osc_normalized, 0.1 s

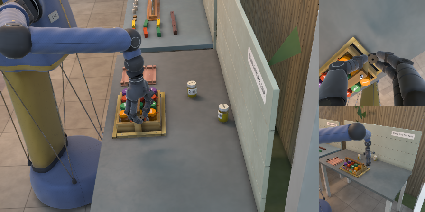R 697 -414 144, 1 0 -100, -46 -89 -1, 21, tips 0 -22 176, 15 21 178, -15 21 177. Base. Camera 1213 -1734 1185, -25 78 -58, 96 27 -6

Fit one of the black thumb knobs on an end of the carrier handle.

[-0.058, 0.076, 0.060, -0.001, -0.003, 0.091, 0.93, 0.000, 0.000, 0.000, 0.000, 0.000, 0.000, 0.000, 0.000, 0.000, 0.000, 0.000, 0.000]
